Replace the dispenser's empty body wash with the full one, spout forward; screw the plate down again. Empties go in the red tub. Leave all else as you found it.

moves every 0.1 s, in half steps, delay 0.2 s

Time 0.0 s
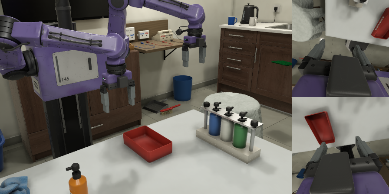C521 R475595471500600500419500442094e392525461 L554578551500600500418500442094e473501552

hold
B500500502
B499500508
B497500518
B495500527
L501500504 B494500536
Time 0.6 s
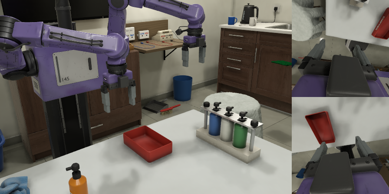C521 R476595472500600500419500441094e393525461 L554578553500600500419500441094e473501552

R501498503 B493500543
R501500503 B492500551
L499500502 B491499558
B490499564
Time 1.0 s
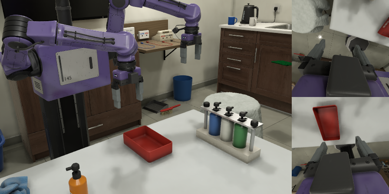C521 R485595484500600500428500431094e405525463 L552578575500600500428500431094e472501565

L499500504 B489499569
B488499573
L499498502 B488499578
B487499581
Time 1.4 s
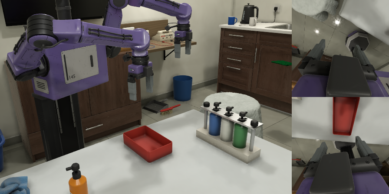C521 R495595503500600500441500420094e418525467 L546578604500600500440500420094e470501577

B486499584
R499498502 L497500501 B486499585
R499498502 B487499586
B487499585
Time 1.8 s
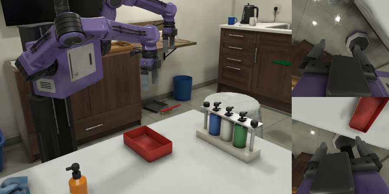C521 R504595531500600500462500408094e437525477 L529578641500600500461500408094e461501597

B487499583
B487499580
B487499577
B488499573
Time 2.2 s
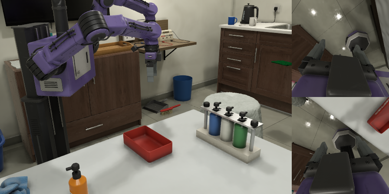C521 R506595561500600500485500401094e454525493 L503578674500600500485500401094e448501614

B489499568
R501500498 B490499562
L503500499 B491499556
B492499549
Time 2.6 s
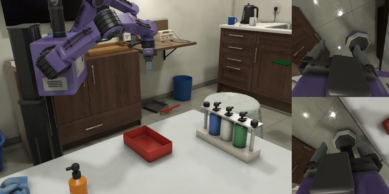C521 R501595586500600500506500400094e465525509 L474578696500600500506500400094e433501626

B494499541
R501500498 B495499532
R501500496 L503498497 B496499524
B497499516
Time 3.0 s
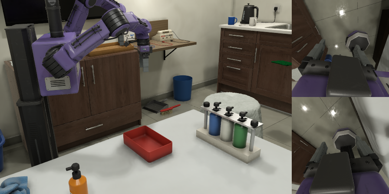C521 R495595603500600500521500402094e471525524 L452578708500600500521500402094e420501634

L503498497 B500500507
R501500498 B506499496
B516499485
B528499475
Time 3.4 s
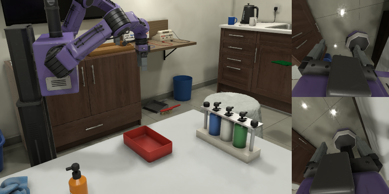C521 R493595606500600500524500403094e472525526 L448577709500600500523500403094e417501634

R508504496 L509502499 B539499468
B549498459
L505502498 B557497451
B563497445
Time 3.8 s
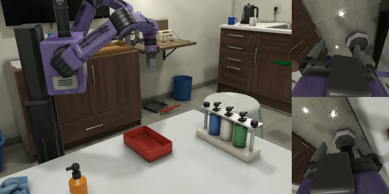C521 R511595596500600500513500401094e482525519 L478578704500600500513500401094e439501633

L504500495 B566497442
B567496440
R501500498 B566496439
B563497443
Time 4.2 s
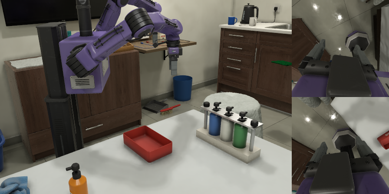C521 R537595580500600500499500400094e494525510 L520578692500600500498500400094e466501628

B557497450
B549498456
B539498464
R495496502 B527499475
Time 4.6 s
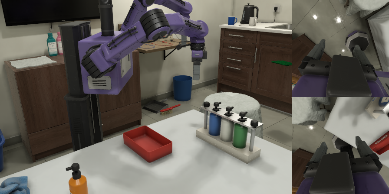C521 R562596558500600500482500402094e508525496 L563578671500600500482500402094e500501617

B515499487
R494496506 L492496506
hold
R497498503
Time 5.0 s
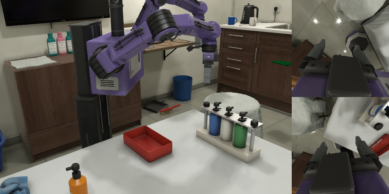C521 R570595549500600500477500403094e514525488 L578578661500600500476500403094e516501610

L500500500
hold
hold
hold
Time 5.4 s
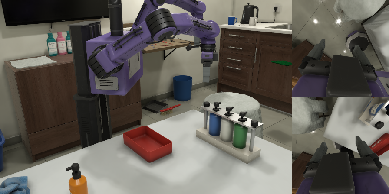C521 R569595550500600500477500403094e514525489 L577578662500600500476500403094e515501610

hold
hold
hold
R503500492500514500500 L512504483500512500500
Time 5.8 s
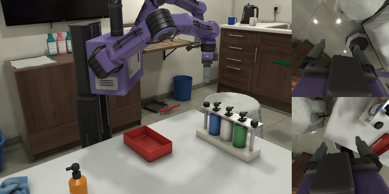C521 R569595549500600500476500403094e514525488 L577578662500600500476500403094e515501610

R504500482500532500500 L527508465500526500500
R510500465500564500500 L553516430500550500500
R516500448500594500500 L576522400500572500500
R521500435500618500500 L596528373500590500500e533522486
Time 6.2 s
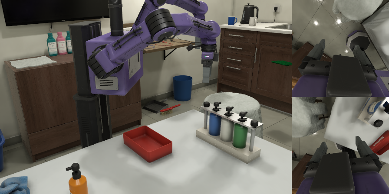C521 R570595548500600500467500406094e513525488 L580578659500600500468500405094e516501610

R524500428500632500500 L605532361500600500460e543530486
R522500427500638500500 L606534353498604499460e547528500
R522500425500640500500 L599534346498608499460e549530507
R522500425500640500500 L585532339498614499484e546532502
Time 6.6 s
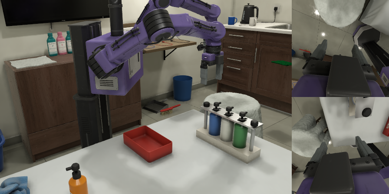C521 R574595536500600500411500454094e511525482 L597584636499600501422500438054e522505608

R522500425500640500500 L568530333499618497500e541536487
R522500425500640500500 L542528324499622497500e529528489
R522500425500640500500 L516524319496624499500e517522483
R522498425500640500500 L484520320498624499500e504508489
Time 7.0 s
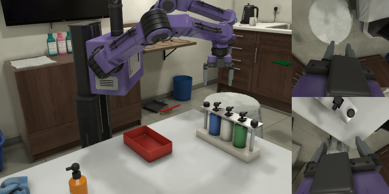C521 R577595525500600500402500522094e509525479 L609588613499600501401499490038e528510608

R522498425498640499500 L459516324498622499500e493500485
R522498427498640499500 L435512330498616499500e484492490
R520500426500640500460 L419508335498612499500e481490489
R522500427500640500460 L407508339498608499500e483492490
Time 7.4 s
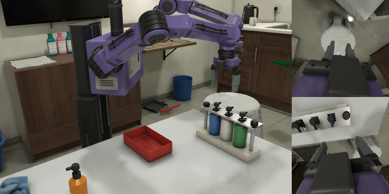C521 R581595513500600500447500585094e507525476 L607592584500600501417499556038e530512605

R522500425500640500460 L403508342498606499500e490498488
R522500425500640500484 L401508344497604501500e496506482
R522500425498640499500 L400508345497604501500e506518477
R522500425500640500500 L400508345499604502500e515530471
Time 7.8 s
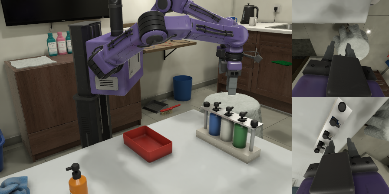C521 R584595501500600500524500597038e506526474 L592593558500600501465499594038e527511603

R522500425500640500500 L400508345500604500500e525544464
R524500426500640500500 L402510346498604499500e529558455
R522500425499640502500 L406514354497602501500e533572450
R524500428499640502500 L422522379497590501500e530576451
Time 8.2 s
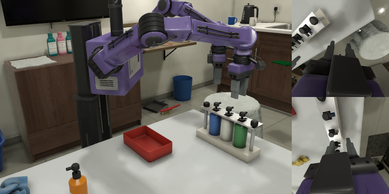C521 R588595489500600501586500551038e507527473 L576595532500600501524499597038e529515598

R522502427497640501500 L444532412497574501500
R522504432498640499500 L469544451497558501500
R521506435498640499500 L485550478498542499500e519538490
R520510439500638500500 L494538494500526500500
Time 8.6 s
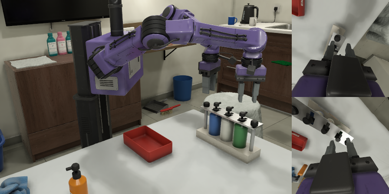C521 R592595476500600500596500474038e509530473 L564599513500600501568499573038e533527590

R517518447500634500500
R512530462500626500500e514520507
R506540479498614499500
R501538492498590499500
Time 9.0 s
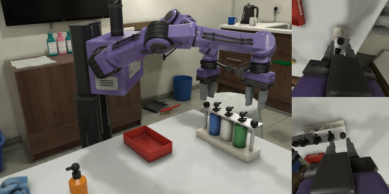C521 R595598467500600501550501413038e512534474 L563604511500600501578500562038e536532588

R501532498500566500500
R500520500500538500500
hold
L500500500
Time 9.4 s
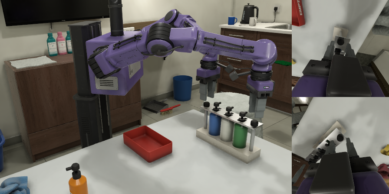C521 R596604465500600500502500400038e513536475 L563604511500600500578500562038e536532588

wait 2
R500500500
hold
R500506500 L500504500500504500500
R500514500 L499510502498512499500
R502524501500502500500 L499516502498522499500
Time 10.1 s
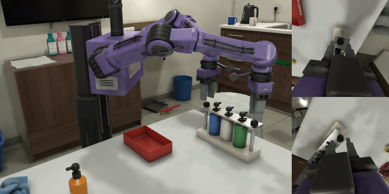C521 R596604465500600500498500400038e513537475 L563604511500600500578500562038e536532588

R502536501 L501522504498530499500
R499540502 L499526502500536500500
R499538502 L499530502499538502500e523530508
R500526500501500498462 L500528500500536500500e524534509
